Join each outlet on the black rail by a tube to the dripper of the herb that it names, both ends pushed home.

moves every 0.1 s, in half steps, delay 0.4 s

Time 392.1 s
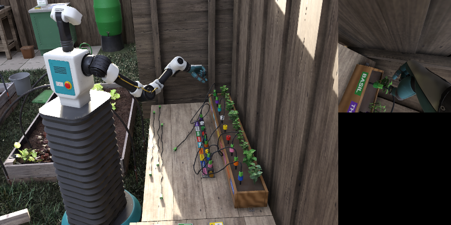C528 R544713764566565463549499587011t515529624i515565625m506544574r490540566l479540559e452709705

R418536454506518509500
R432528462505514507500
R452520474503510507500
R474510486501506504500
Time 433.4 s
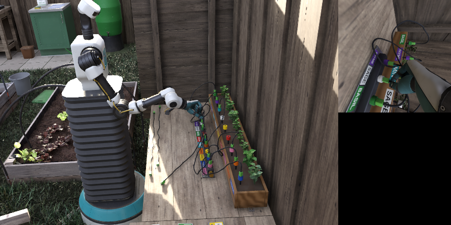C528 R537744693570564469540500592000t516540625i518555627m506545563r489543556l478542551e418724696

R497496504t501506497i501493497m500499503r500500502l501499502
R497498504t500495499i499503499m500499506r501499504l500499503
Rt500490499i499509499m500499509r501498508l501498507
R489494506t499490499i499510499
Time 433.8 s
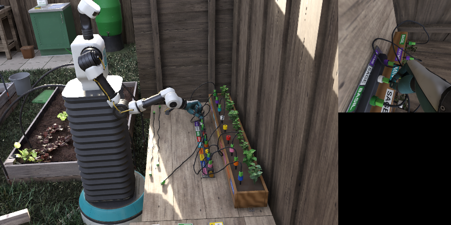C528 R537744693570564469540500592000t515540625i516555627m506545563r489543556l478542551e418724696

R473494513m500500505r500499505
R453486521t500497500i500503500l500500502
R430470531
R420450530500502500500
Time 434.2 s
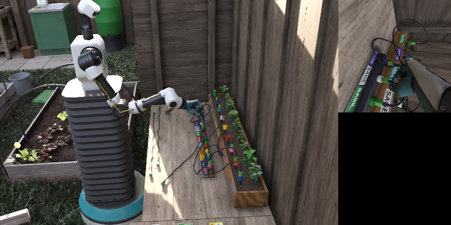C528 R536743693571564469540500592007t515531624i515562625m507544572r490541564l479540558e418724696

R423432517502504500500t500501500
R436426493502510502500l500499500
R450444455504522503500
R460468424505534503500
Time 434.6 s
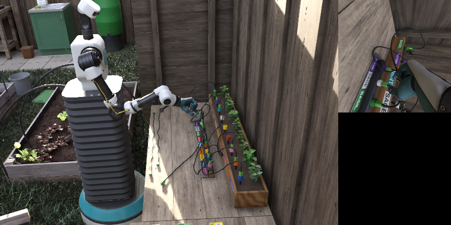C528 R524738698571564469540500592011t515528624i515565625m507544574r490540566l479540559e408729700

R468486408507538504500
R474492407508538502500
R476496407508538502500
R476496409508538502500
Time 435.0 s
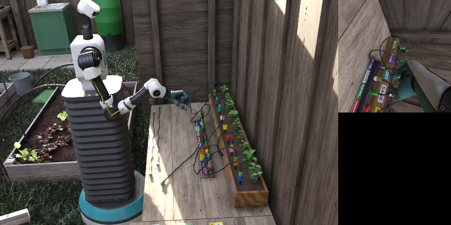C528 R513727690565566461553498585010t515529624i516565625m507544574r490540566l478539560e402730696

R476496407505538503500
R476498407505538503500
R476500407506538501500
R477500405508540502500
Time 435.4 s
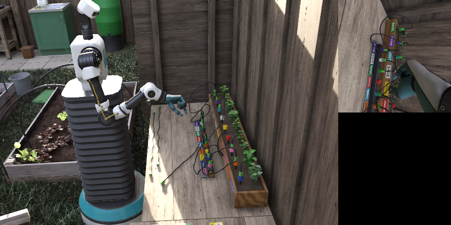C528 R508727670552569450573494568010t515529624i516565625m507544574r490540566l478539560e397729680

R477502405508540502500
R478504408507538504500
R476508407505538503500
R477506405506538501500
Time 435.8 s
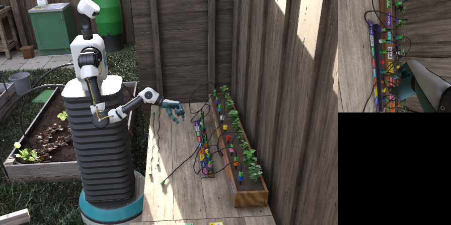C528 R502727647534573441590492542010t515529624i516565625m507544574r490540566l478539560e392724664

R477508405506538501500
R478510408508538502500
R479512406507538504500
R479514406507538504500
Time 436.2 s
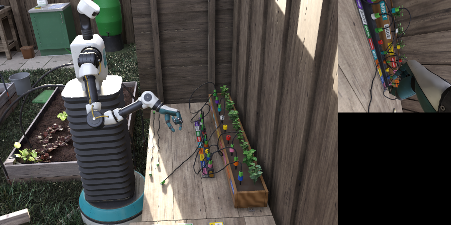C528 R497729630518576438598493520010t515529624i516565625m507544574r490540566l478539560e389715649

R477514403505538503500
R477516405506538501500
R477516403506538501500
R477518403508538502500
